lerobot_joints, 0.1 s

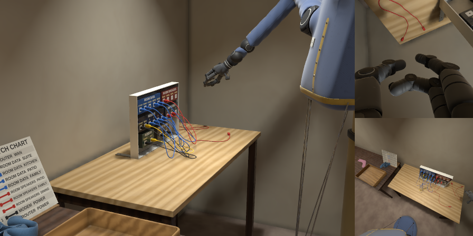R joints 26 113 -75 105 3 -12 52, 514 -955 1129, 67 -31 -67, 66 66 35, 0, tips 0 -29 171, 15 12 178, -15 -25 119. Torso joints 917. Base. Camera 826 1847 1573, -4 -97 -23, -100 4 0
{"j1.pos": 25.9, "j2.pos": 112.7, "j3.pos": -75.1, "j4.pos": 105.1, "j5.pos": 3.4, "j6.pos": -12.0, "j7.pos": 51.9, "grip.pos": 0, "thumb_x.pos": 0.0, "thumb_y.pos": -28.8, "thumb_z.pos": 170.8, "index_x.pos": 15.2, "index_y.pos": 12.2, "index_z.pos": 177.7, "middle_x.pos": -15.2, "middle_y.pos": -25.4, "middle_z.pos": 118.8, "t1.pos": 917.4, "forward.pos": 0.0, "left.pos": 0.0, "turn_left.pos": 0.0}

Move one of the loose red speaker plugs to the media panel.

{"j1.pos": 25.6, "j2.pos": 110.5, "j3.pos": -74.0, "j4.pos": 102.6, "j5.pos": 2.5, "j6.pos": -10.1, "j7.pos": 51.3, "grip.pos": 0, "thumb_x.pos": 0.0, "thumb_y.pos": -29.4, "thumb_z.pos": 170.8, "index_x.pos": 15.2, "index_y.pos": 12.3, "index_z.pos": 177.6, "middle_x.pos": -15.2, "middle_y.pos": -25.4, "middle_z.pos": 118.6, "t1.pos": 917.2, "forward.pos": 0.2, "left.pos": -0.1, "turn_left.pos": 0.0}
